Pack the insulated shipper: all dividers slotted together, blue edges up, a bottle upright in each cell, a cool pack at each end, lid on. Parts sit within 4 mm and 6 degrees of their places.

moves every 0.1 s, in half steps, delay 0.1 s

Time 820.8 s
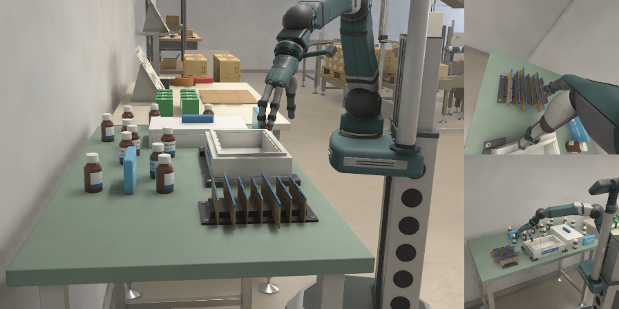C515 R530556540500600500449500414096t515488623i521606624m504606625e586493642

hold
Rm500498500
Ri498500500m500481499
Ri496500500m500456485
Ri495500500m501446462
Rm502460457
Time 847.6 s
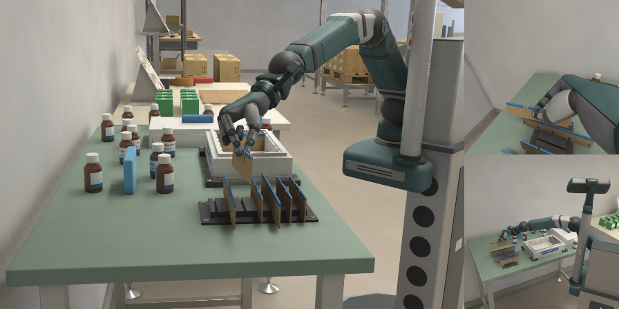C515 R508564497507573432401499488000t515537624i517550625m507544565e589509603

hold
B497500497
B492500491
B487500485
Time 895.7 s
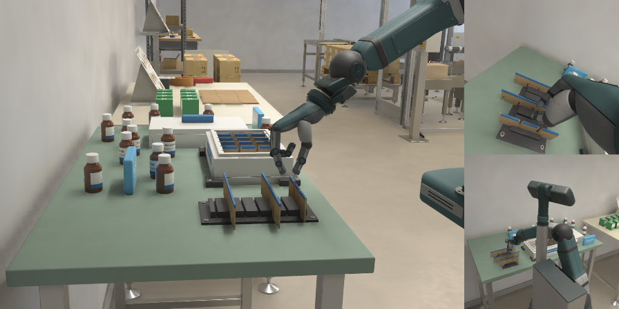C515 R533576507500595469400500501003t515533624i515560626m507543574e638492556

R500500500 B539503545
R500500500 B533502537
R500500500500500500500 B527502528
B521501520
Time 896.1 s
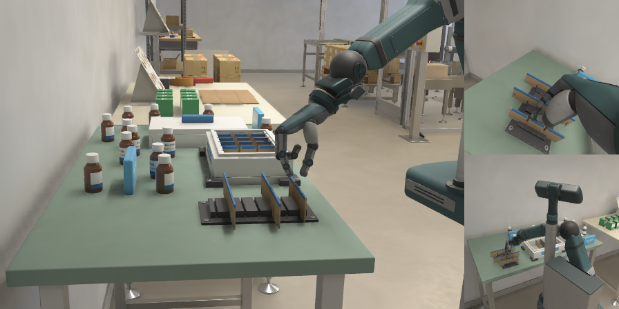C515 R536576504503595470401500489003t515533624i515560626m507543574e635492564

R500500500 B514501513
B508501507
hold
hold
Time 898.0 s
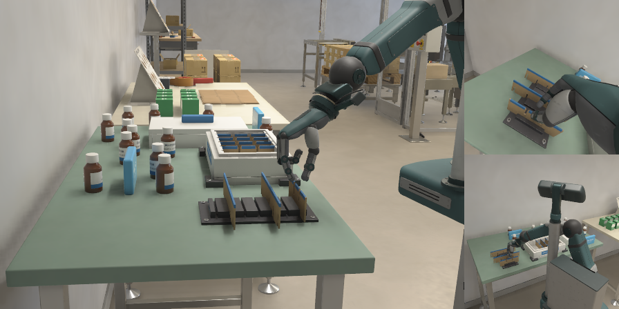C515 R537580509504595470401500487003t515533624i515560626m507543574e633491570

R499532503500500500500
R499516503t500505500i501494500
Rt500504500i501494499
R500502500t500504500
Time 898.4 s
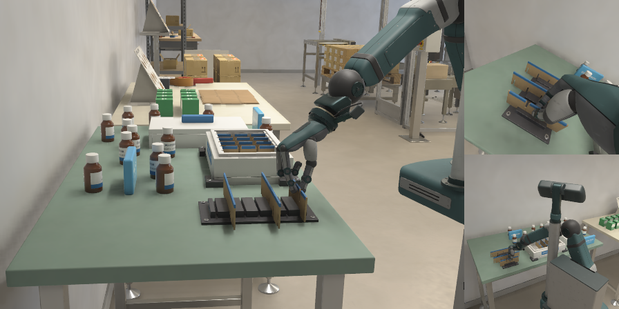C515 R537586509503596471401500487000t515538624i516555626m507543574e631493569

Rt500502499
Rt500506497i501493497m500500497
hold
Rt501508498i501493498m500500497
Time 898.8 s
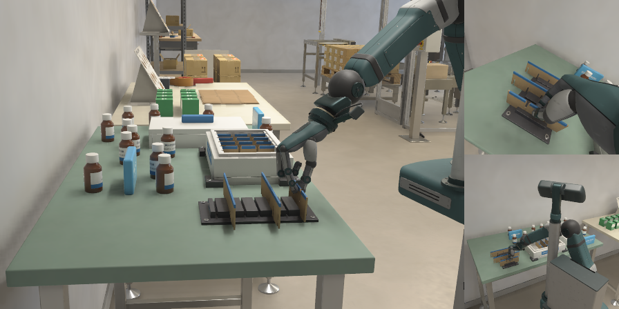C515 R537586509504596471401500487000t515539624i517552625m507543572e630493569

R500496500m500500497
R500480500m500500497
R499460498m500500497
R488434496
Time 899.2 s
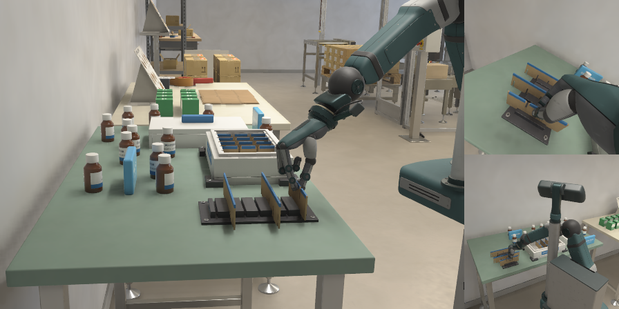C515 R537582509504596471401500487000t515539625i517553626m507544568e632492570

R471416493498502501500m500500497
R444424487498504501500
R418442480497506502500
R400466475495508503500m500501498
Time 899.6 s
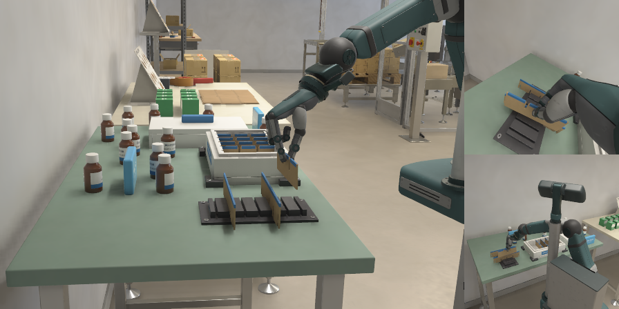C515 R528568507502595470401499489000t515539625i517553626m507544566e631492570

R393480475496508505500
R391492473494506506500
R394498474494506506500
R410502480496506505500
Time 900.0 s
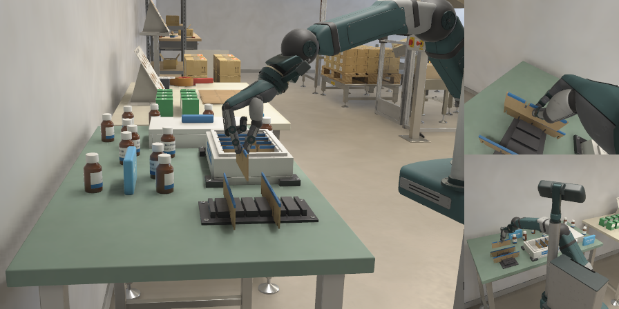C515 R506564501499594467400496494000t515539624i517553626m507545564e616503563

R431502486496504505500
R462500494
hold
R500498500
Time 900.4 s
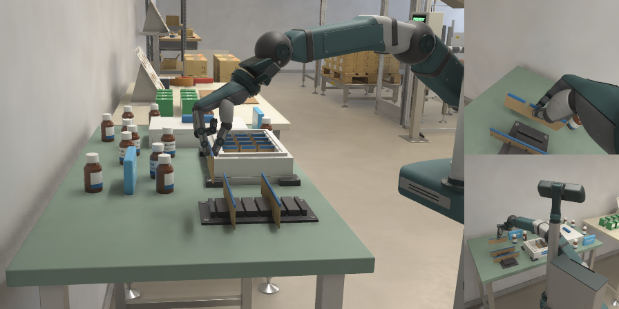C515 R493564498496594465400494496000t515539624i517553626m507545564e604515559

hold
hold
B497500497
B492500492
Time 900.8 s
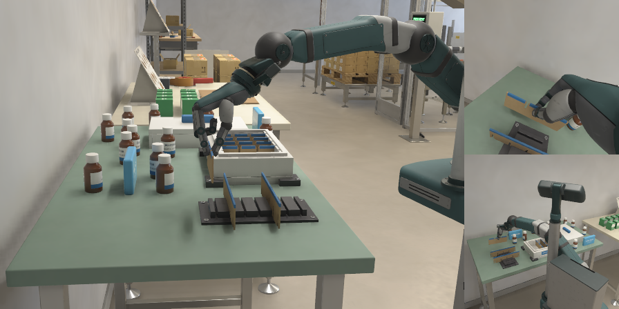C515 R493564498496594465400494496000t515539624i517553626m507545564e604515559

B487500487
B481500483
B476500478
R500500500 B470501474
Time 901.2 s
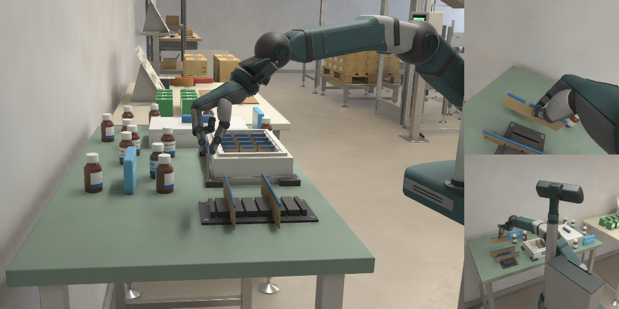C515 R492564501494594465400494502000t515539624i517553626m507545564e606515557

B465501469
R499498503 B460501464
B456501458
B452502452
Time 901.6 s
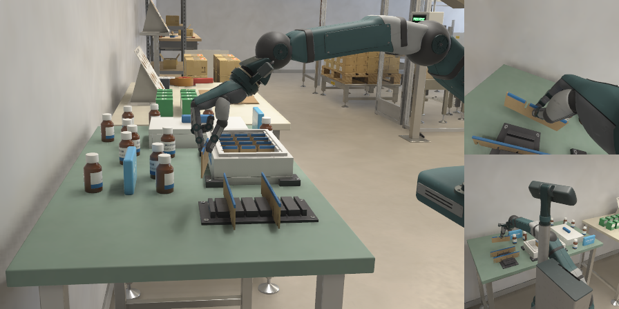C515 R490564505490594466401494512000t515539624i517553626m507545564e609515549

B447502447
R500500500 B443503444
B440503439
B437504436
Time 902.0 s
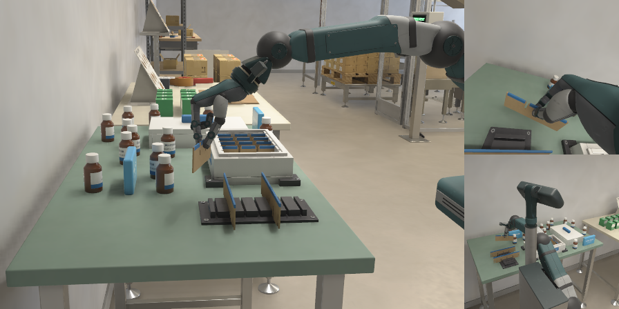C515 R489564513485594468404494528000t515539624i517553626m507545564e613515538

R501500502 B434504434
R501500502500502500500 B431504433
R500500500 B430505431
B428505428
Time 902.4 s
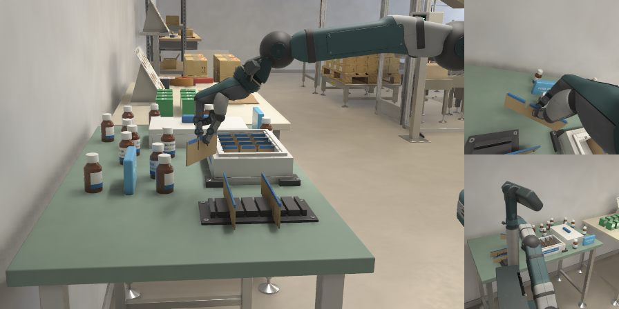C515 R489564525478593472413494550000t515539624i517553626m507545564e615515518

R499500503500500500500 B427505427
B426505427
B426506426
B425506426
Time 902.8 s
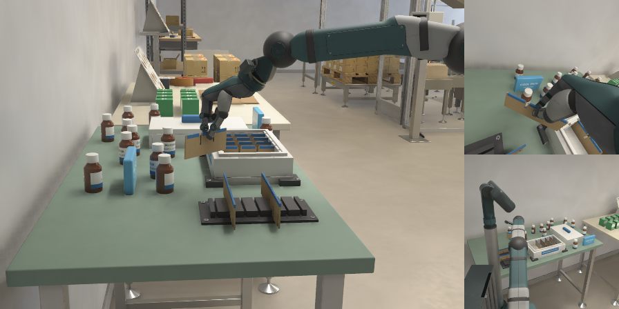C515 R491564534473593477425494565000t515539624i517553626m507545564e614515506

B426505428
B427505430
B428505429
B430505431
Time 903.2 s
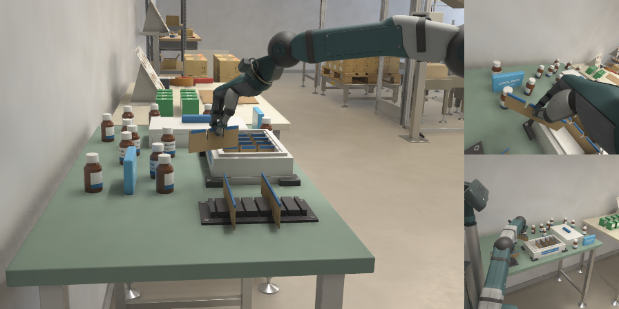C515 R495564544468593484441494581000t515539624i517553626m507545564e609515489

B432505433
B434505436
B437504440
R500500500 B440504444
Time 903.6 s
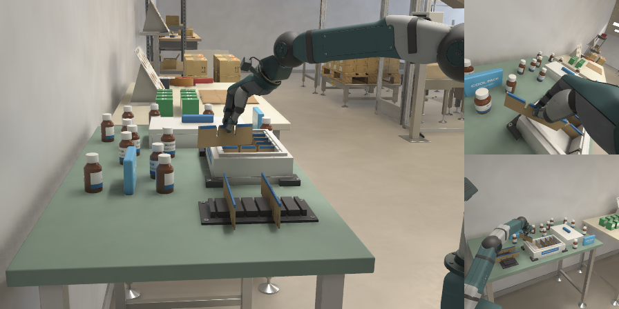C515 R501564553466593491459494591000t515539624i517553626m507545564e601515475

B444503447
B448503452
R500500500 B452503456
B457502460
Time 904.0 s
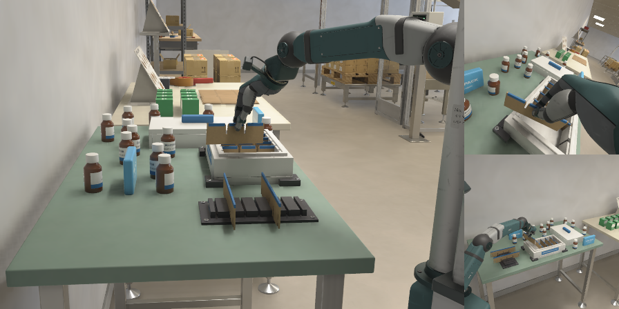C515 R507564558465593497475494597000t515539624i517553626m507545564e592515464

B462502466
B466501470
B471501476
R499500498 B476501481
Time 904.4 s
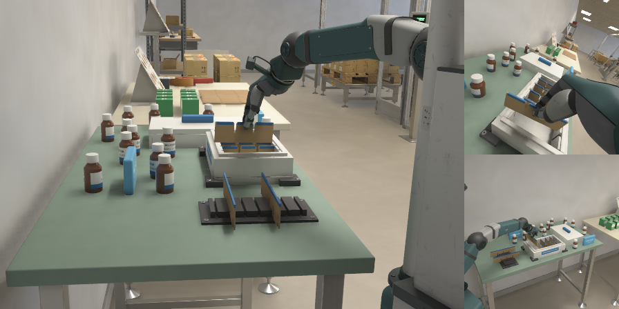C515 R512564561464593501486494599000t515539624i517553626m507545564e585515458

B482501486
R499498498 B488500491
B493500495
hold
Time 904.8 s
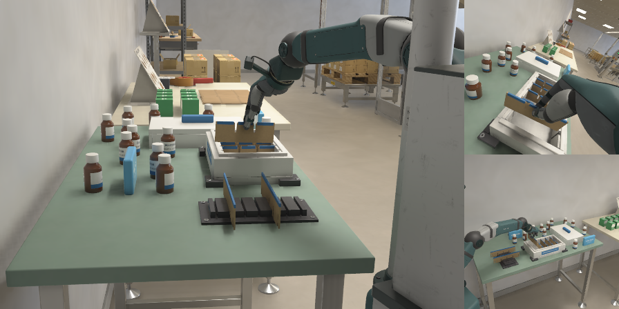C515 R512564562464593502490494599000t515539624i517553626m507545564e581515455

hold
hold
R500500500
hold
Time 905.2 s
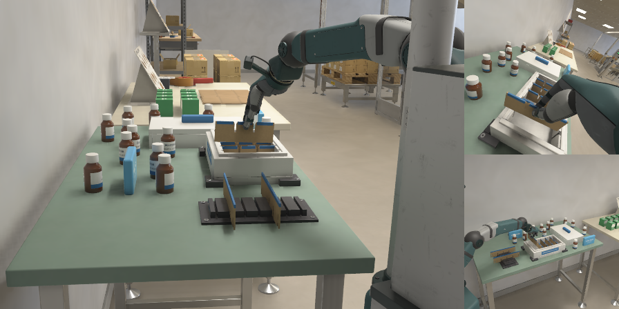C515 R512564562464593502490494599000t515539624i517553626m507545564e580515455

hold
hold
hold
hold
hold
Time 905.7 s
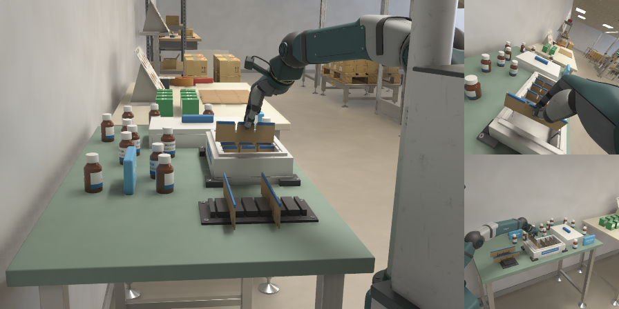C515 R512564562464593502490494599000t515539624i517553626m507545564e580515455

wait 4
R513508513497506502500
R524516525495510503500
R519520521
R508520509
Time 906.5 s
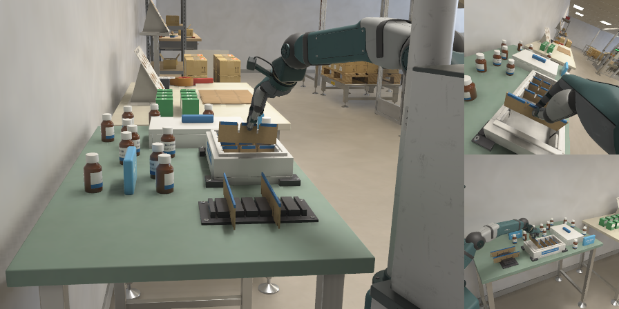C515 R515566565463593502494496600000t515539624i517553626m507545564e581517457

R507516500500502500500
R510514501
R507518503
R503526501
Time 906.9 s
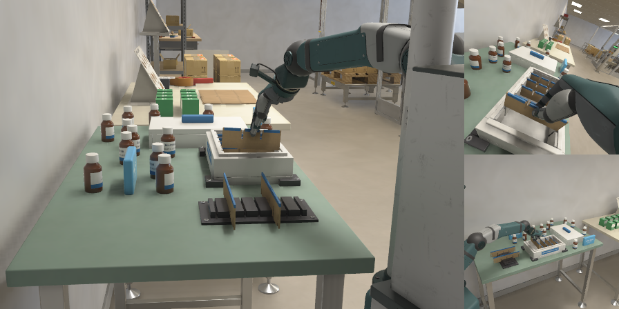C515 R516569566463593502496496600000t515539624i517553626m507545564e581518458

R500520500
hold
hold
R502500499
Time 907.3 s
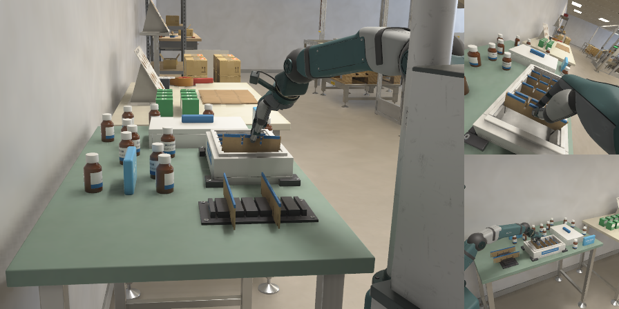C515 R516573566463593502496496600000t516539625i517553626m507545564e581518458

R502504499
R499518498
R499532498
R497540499
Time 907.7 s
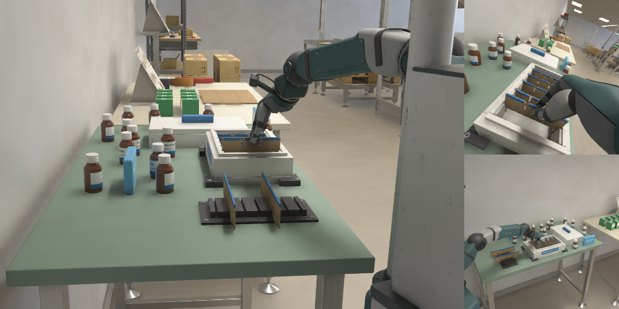C515 R516577566463593502495496600000t516539625i517553626m507545564e581519458

R496538498
R497526499
R500514500t501505498i500495498
R500504500500500500500t500502499i500498499
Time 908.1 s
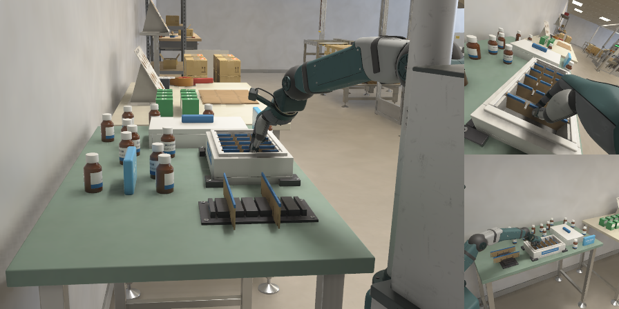C515 R516582566463593502495496600000t516539625i517553626m507545564e580520459

Rt500499500i500501500
Rt500497500i500503500
Rt500495500i500505500
Rt500493500i499507500m500501503
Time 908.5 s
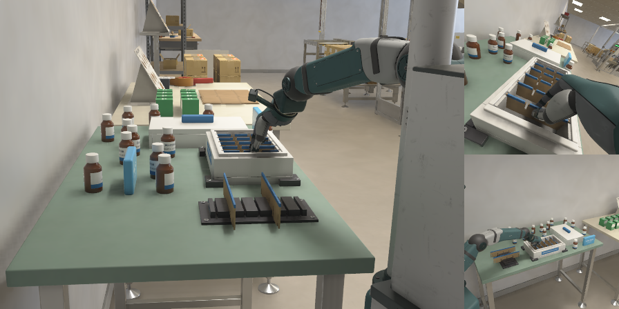C515 R516583566463593502495496600000t515536624i516556626m507545564e580520459

Rt500497500i499505500m500500504
Rm500500505
Rm500497505
Rm500498504
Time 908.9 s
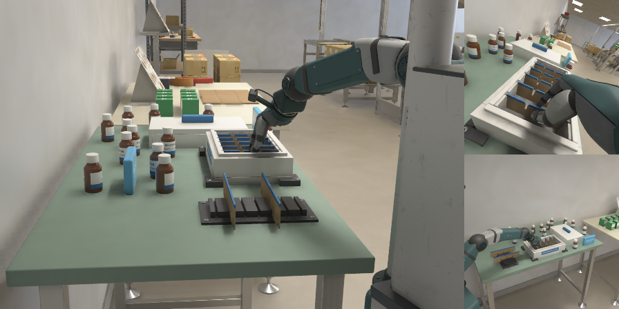C515 R516583566463593502495496600004t515533624i516561626m507544570e580520459

Rm500499504
hold
hold
R501474497m499501501
R502450492501496497500
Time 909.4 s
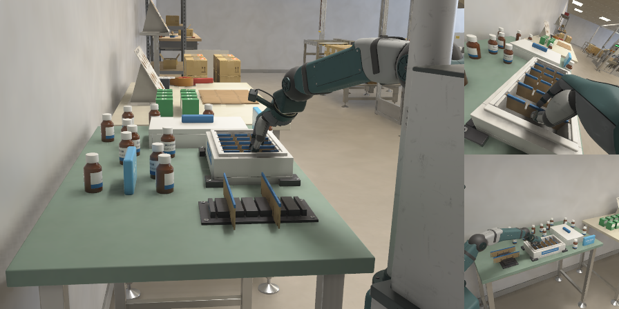C515 R516583566463593502495496600004t515533624i515561626m507543574e580520459

R509448473502486489500
R515466457504478481500
R516480449505474478500
R517490446504472476500
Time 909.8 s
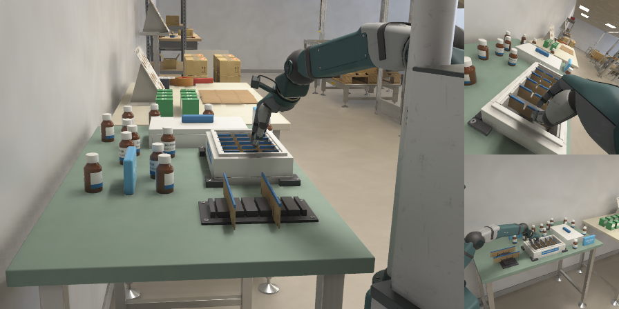C515 R518574561470596500486495599004t515533624i515561626m506544574e582514455

R516496444504472476500
R514500445504472476500
R515502447505472478500
R515506450503472479500
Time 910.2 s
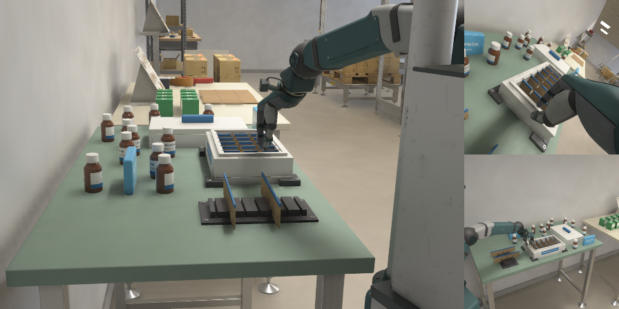C515 R522573549487599499465496594004t515533624i515561626m506544574e585506448

R512512456502476482500
R508516468501484487500
R503510483500492493500
hold
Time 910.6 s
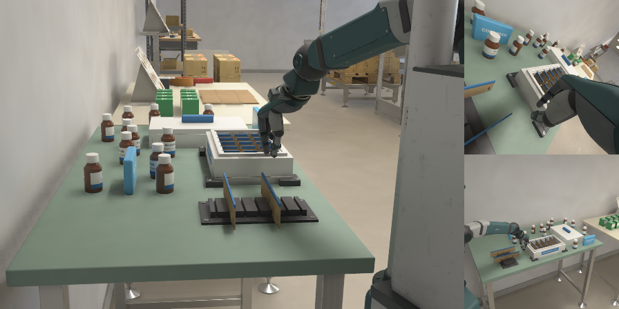C515 R525576539500600501449499586004t515533624i515561626m506544574e586501442

hold
hold
B502500502
B506500508
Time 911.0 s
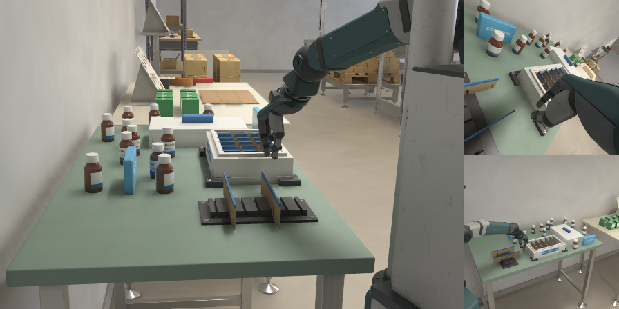C515 R525576539501600501448500585004t515533624i515561626m506544574e586501442

R502500499500500500500 B513500516
B521500525
R500500500 B529501533
B535501540
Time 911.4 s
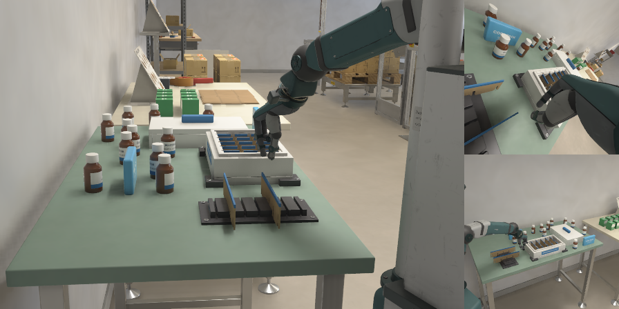C515 R523576538501600501443500582004t515533624i515561626m506544574e589501444

B541502547
B547502555
R499500498 B552503561
B556503566
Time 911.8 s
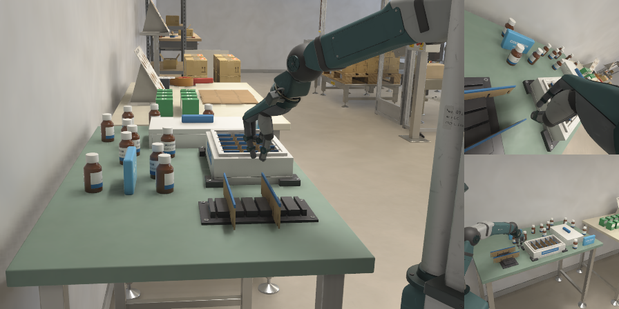C515 R517576534501600501431500573004t515533624i515561626m506544574e596501451

B561504571
B564504575
B567505578
B569505581
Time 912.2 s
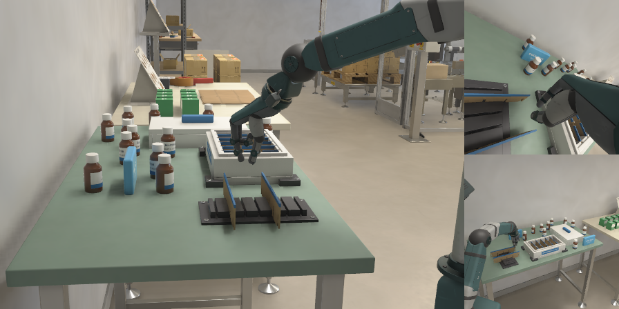C515 R510576525500600501415500553004t515533624i515561626m506544574e608501466

R499500498 B570505582
B570506582
B570506582
B569505580
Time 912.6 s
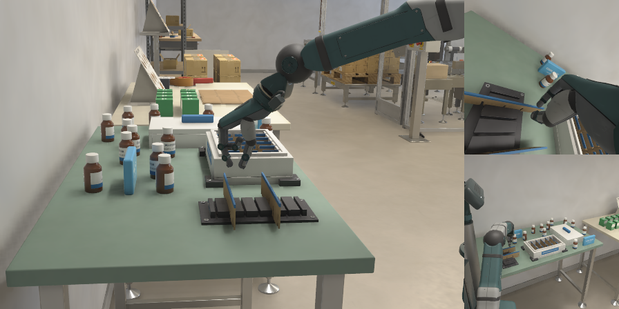C515 R505576516500600501406500533004t515533624i515561626m506544574e613501478

B567505576
B564505575
B561505571
B557504566
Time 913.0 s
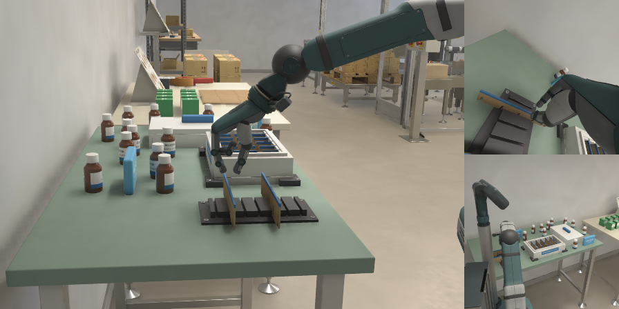C515 R502576505500600501400500508004t515533624i515561626m506544574e617501498

R500500500 B552504560
B546503554
R499500498 B541503546
B535502539
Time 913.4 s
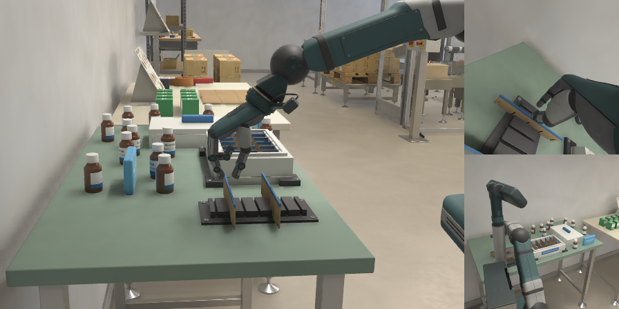C515 R502576497500600501400500491004t515533624i515561626m506544574e616501510

B528502531
R500500500 B521501522
B514501514
R501500502 B507501507
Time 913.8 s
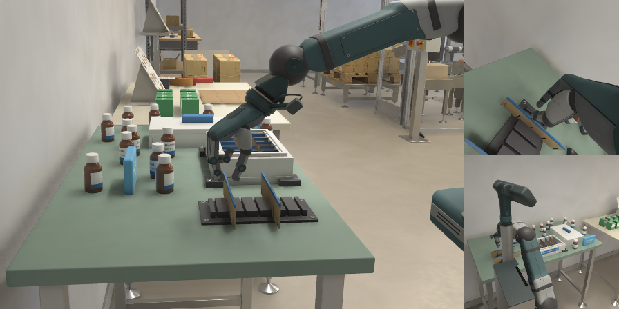C515 R502576495500600501401500484004t515533624i515561626m506544574e615501515

hold
hold
hold
R501498502
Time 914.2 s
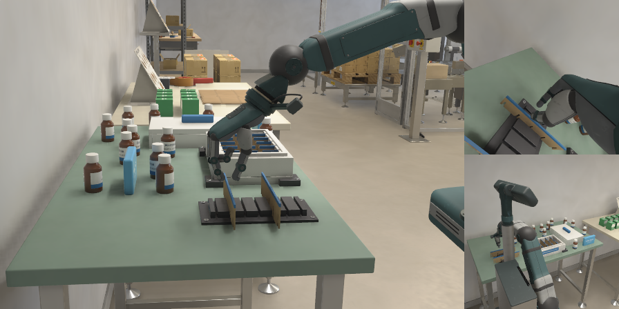C515 R502576495500600501401500483004t515533624i515561626m506544574e615501516

hold
hold
R500500500
hold
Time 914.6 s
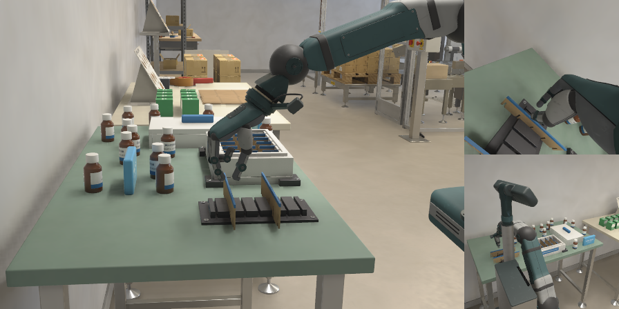C515 R503576495500600501401500483004t515533624i515561626m506544574e615501516

R500500500
B500500500
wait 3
R504516514498504501500
R508534526497508499500
R505542523
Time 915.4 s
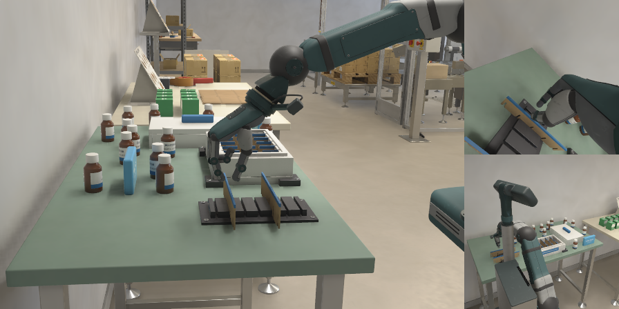C515 R503578497499600500401500485004t515533624i515561626m506544574e615501517

R502542511t500505500i501494500
R501530502500500500500
R500514500t500505500i501494500
R500504500t500505500i501494499
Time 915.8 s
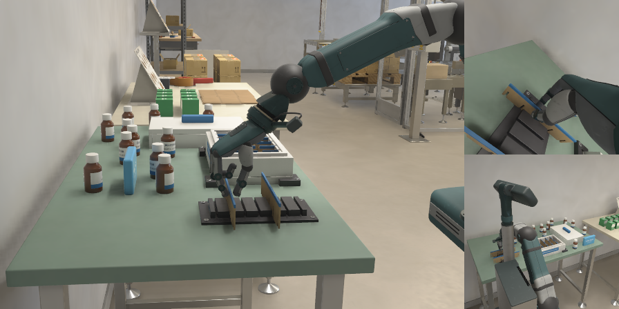C515 R503585499500600500401500487000t515537624i516557626m506544574e614502517

Rt499505500
Rt500502499i500497499
Rt501505498i501494498m500500498
Rt501507497i501491497m501500497
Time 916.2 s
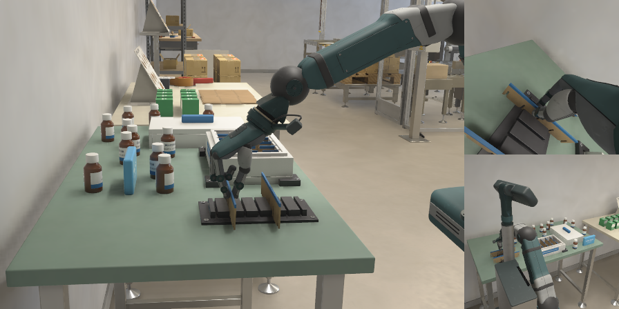C515 R503586499500600500401500487000t515539625i516554626m506544574e614502517

Rm501500497
R500496500t500508497m500500497
R500484500m500500497
R501466502m500500497
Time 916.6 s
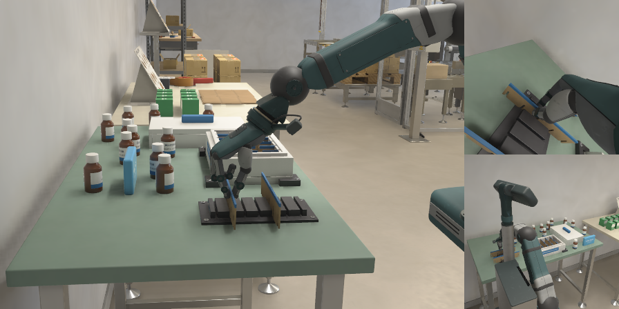C515 R503586499500600500401500487000t515539624i516553626m507544571e614502517

R504444502m500500497
R507428507499502503500
R520422520499504506500t501508498m500500497
R533428536498506508500
